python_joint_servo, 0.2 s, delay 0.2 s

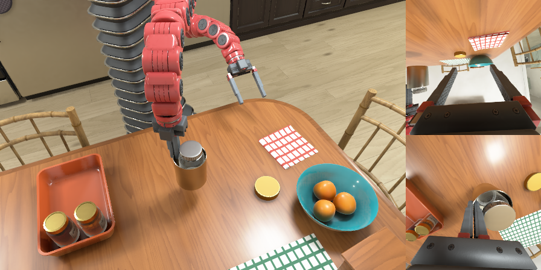R joints 11 32 29 0 -5 -31 11, 444 -631 933, 0 0 -100, 99 17 0, 2. L joints -20 3 -28 24 -22 -17 -40, 558 -264 884, 63 -61 -48, 70 72 0, 80. Torso joints 686. Camera 753 -1083 1588, -30 61 -73, 92 40 -4
right.servo_j([0.188, 0.561, 0.509, 0.005, -0.091, -0.548, 0.187])
right.gripper.move(0.002)
left.servo_j([-0.343, 0.050, -0.497, 0.424, -0.388, -0.294, -0.703])
left.gripper.move(0.080)
torso.move(0.686)

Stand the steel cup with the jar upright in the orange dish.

right.servo_j([0.253, 0.569, 0.592, 0.049, -0.125, -0.603, 0.305])
right.gripper.move(0.000)
